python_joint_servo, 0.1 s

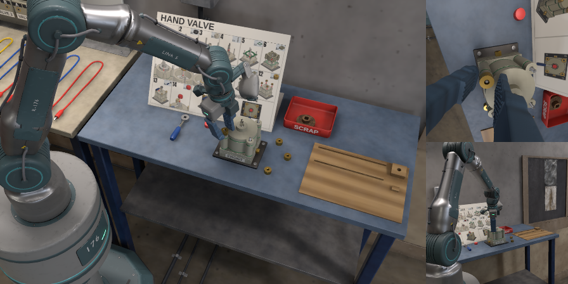R joints -37 19 108 8 43 57, 447 346 117, 8 18 -98, 42 89 20, 29. Torso joints 110. Base. Camera 730 -508 1055, -24 62 -75, 94 35 -1
arm.servo_j([-0.649, 0.338, 1.881, 0.143, 0.747, 0.992])
arm.gripper.move(0.029)
torso.move(0.110)
base.move(0.000, 0.000, 0.000)

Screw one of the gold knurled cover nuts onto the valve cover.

arm.servo_j([-0.620, 0.366, 1.838, 0.244, 0.846, 0.403])
